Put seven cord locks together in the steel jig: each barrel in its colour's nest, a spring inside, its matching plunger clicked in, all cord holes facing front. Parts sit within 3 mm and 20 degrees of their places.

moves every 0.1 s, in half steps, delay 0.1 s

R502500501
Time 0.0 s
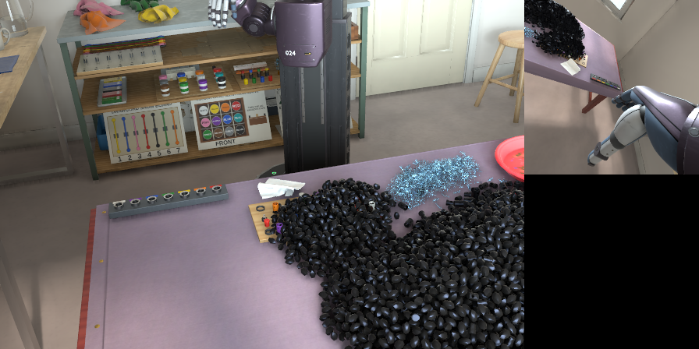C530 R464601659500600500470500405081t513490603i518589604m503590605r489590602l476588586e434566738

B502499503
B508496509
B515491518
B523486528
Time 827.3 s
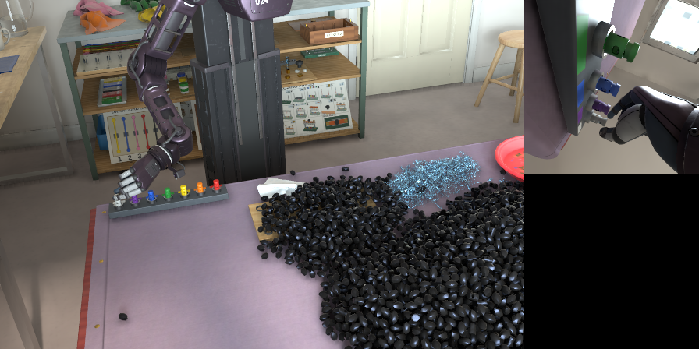C530 R399667537410541485514495401009t512524605i513555606m506537562r491534556l482533550e408618620

R494492504508496466500
R496494505509496465500
R496494505510494465500
R497492503511494463500
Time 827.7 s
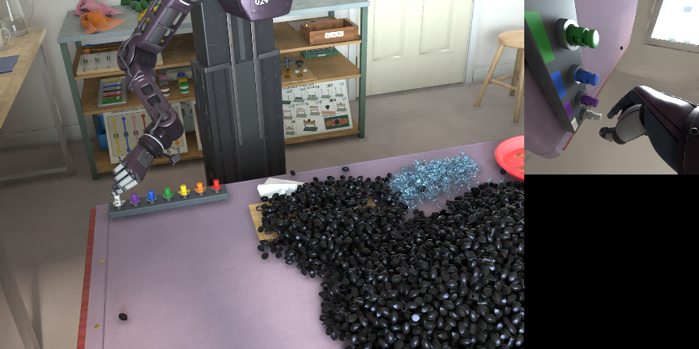C530 R398667538421560486516497401009t512524605i513555606m506537562r491534556l482533550e400611622

R497494503509494463500
R497494503509494465500e457448495
R494494504510494465500
R494494504511494463500
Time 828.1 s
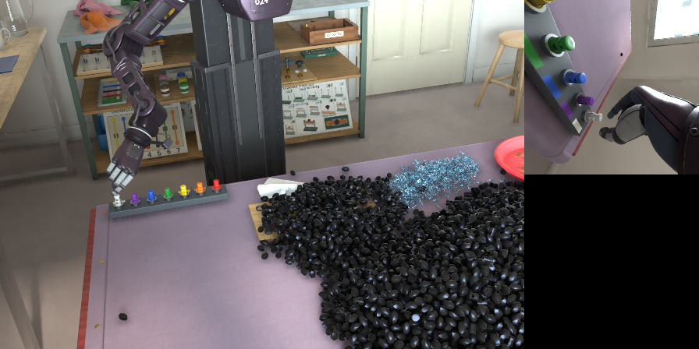C530 R397666539442581488520500402009t512524605i513555606m506537562r491534556l482533550e392601622

R495496502509494463500
R495496502509494465500
R495496502510494465500
R495494502510494465500
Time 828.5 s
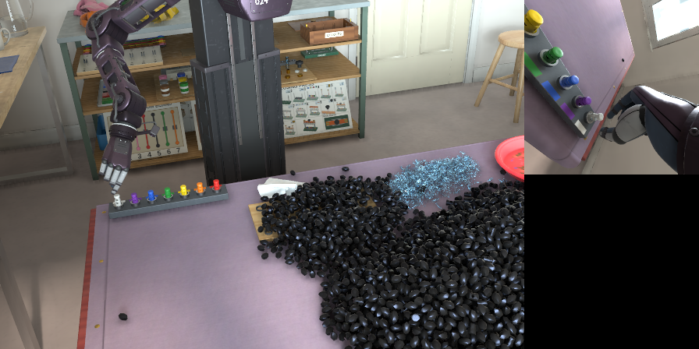C530 R396666539462592491524500403009t512524605i513555606m506537562r491534556l482533550e385589619

R494496504511494463500e475438466
R496498505511494463500e483450469
R497496503509496469500e491472481
R497496503507498473500e497490492
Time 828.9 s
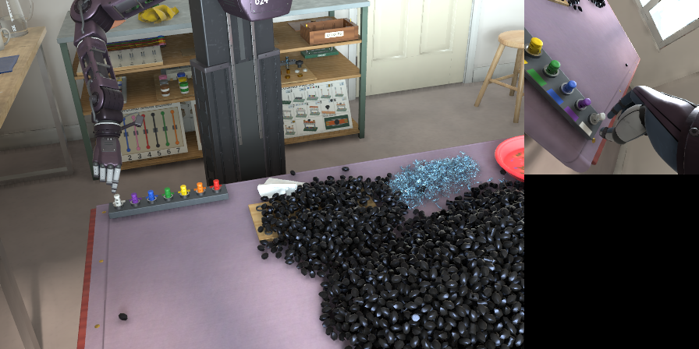C530 R396666540487599497529501404009t512524605i513555606m506537562r491534556l482533550e381579613

R497498501506498476500e500496496
R498498499502498486500
hold
hold
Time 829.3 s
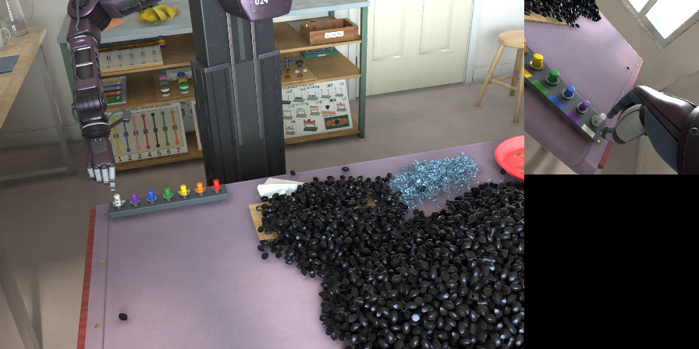C530 R395665540500600499530499405009t512524605i513555606m506537562r491534556l482533550e381579612

hold
hold
R504498500
R507498499
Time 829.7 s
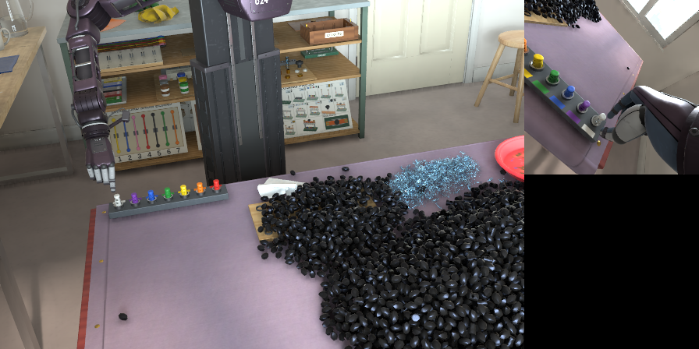C530 R395666540500600499530500405009t512524605i513555606m506537562r491534556l482533550e381579612

hold
hold
hold
R506508502e504512502
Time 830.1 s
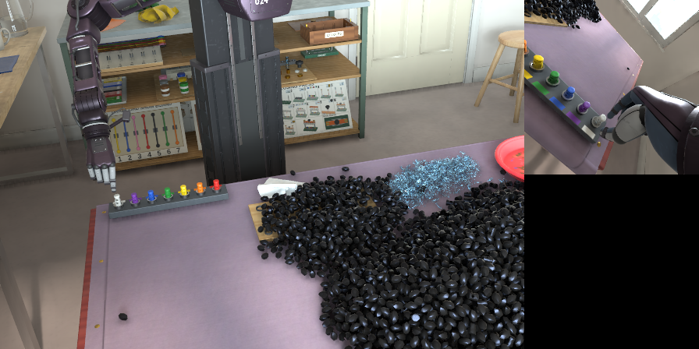C530 R396665540500600499530500405009t512524605i513555606m506537562r491534556l482533550e381579613

R506516502503500499500e507520505
R506518502e507524503
R504514502e507522503
R502510501e508520508
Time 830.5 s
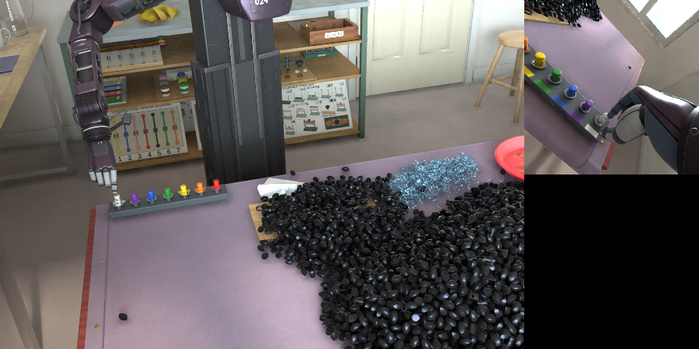C530 R396668541501600501530500405009t512524605i513555606m506537562r491534556l482533550e382583614

R502508501i500499500e508520508
R501510503e508520508
R501512503e508520508
R500516504i500501500e509520510
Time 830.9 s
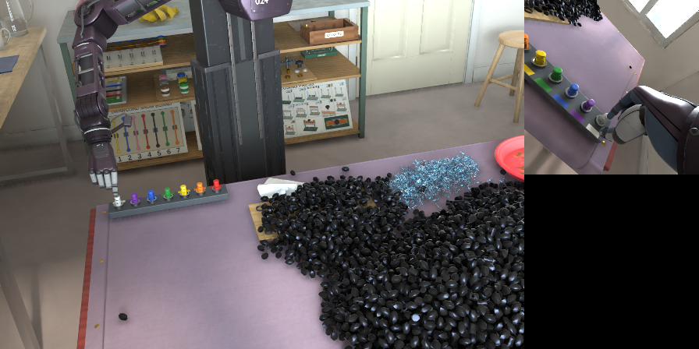C530 R396669540501600500530499405008t512524605i513553605m506537562r491534556l482533550e384586615

R500518504e509522508
R500516504i500503501
Ri499504501
R500506504i499505502
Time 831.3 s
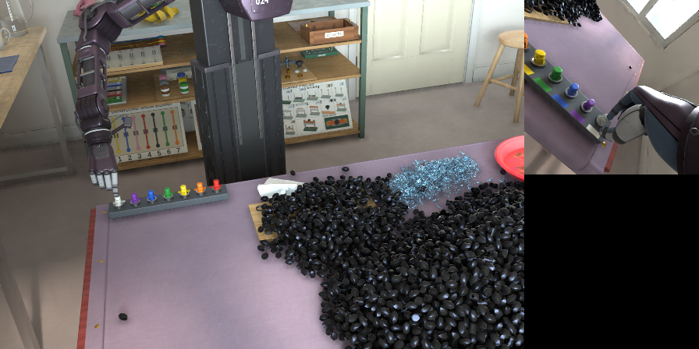C530 R396670540501600499530499405008t512524605i513552604m506537562r491534556l482533550e385589617

R502496501e503506508
R502490501i499504502e503508512
R504484500e503506512
Ri500500499
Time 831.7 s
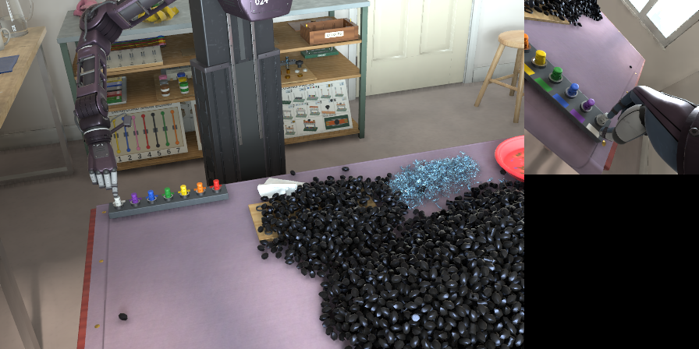C530 R396668541501600500530500405010t512524605i512557606m506537562r491534556l482533550e385590619

R504492500i500498499
hold
Ri500499500
hold
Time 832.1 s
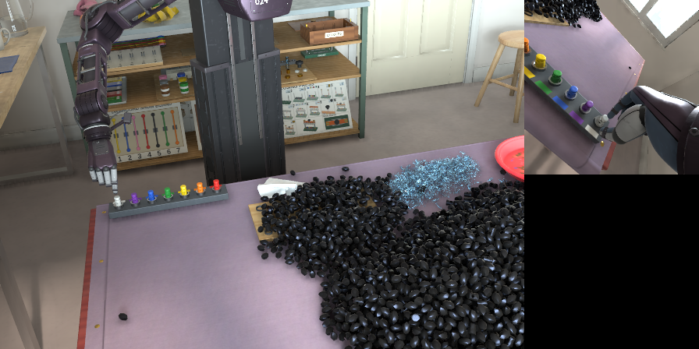C530 R396667541500600501530500405010t512524605i512555605m506537562r491534556l482533550e385589619

hold
hold
hold
hold
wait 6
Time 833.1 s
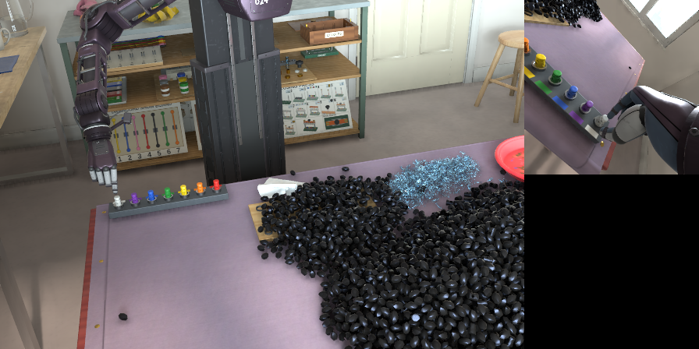C530 R396667541500600501530500405009t512524605i513555606m506537562r491534556l482533550e385589619

hold
hold
hold
hold
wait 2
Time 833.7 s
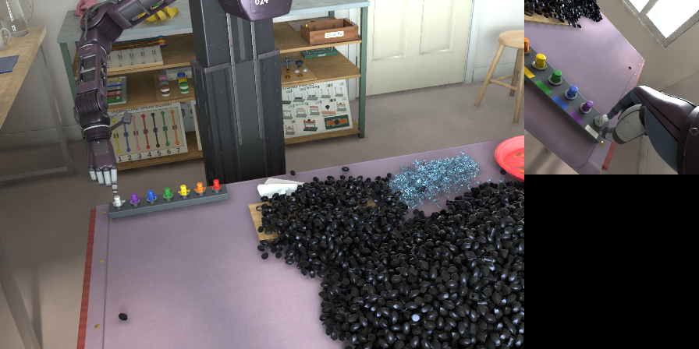C530 R396667541500600501530500405009t512524605i513555606m506537562r491534556l482533550e385589619

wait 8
R502488501t500496500i500504500
R504474502t500495500i500505500e501500513
R513454505t500484500i500516500e505506530
R522436509t501474500i500526500e511514541
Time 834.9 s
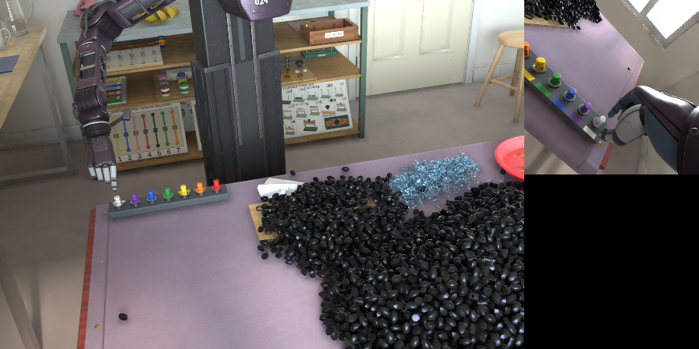C530 R397662541500600501530500405019t512518605i513561606m506537562r491534556l482533550e385590622

R525428513t500471498i500527498e514516545
R524428515t501480498i501518498e516520539
R523430512e519524532
R521434511t500497499i500503499e518524523
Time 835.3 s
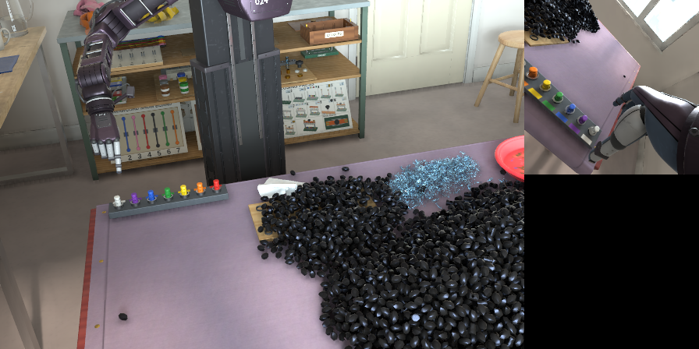C530 R401648544500600500530500405060t513490603i513588604m506537562r491534556l482533550e389593631

R517456507e512516512
hold
hold
hold
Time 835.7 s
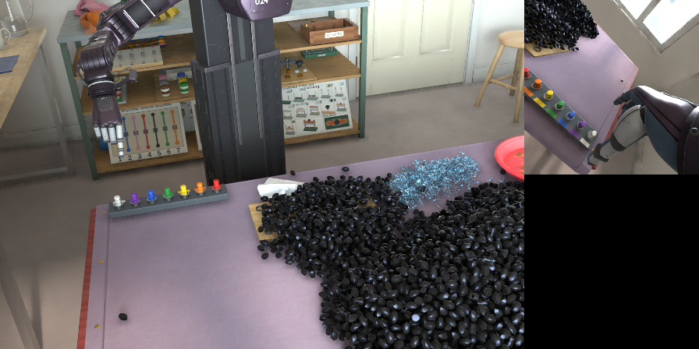C530 R403642545500600500530500405061t513489603i513589604m506537562r491534556l482533550e390596632

hold
hold
R501500498
hold
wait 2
